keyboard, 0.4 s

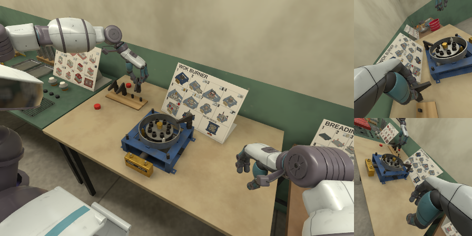R 255 526 319, 0 100 -1, -13 1 99, 36, tips 21 30 153, 34 86 154, 9 87 154. L -178 571 907, 0 100 -1, -99 1 14, 5, tips 22 -45 153, 33 -70 154, 9 -70 155. Base. Camera 768, 4 68 74, 100 -6 0

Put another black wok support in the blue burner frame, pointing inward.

L> d55 r3 s71 q15 l1 x5
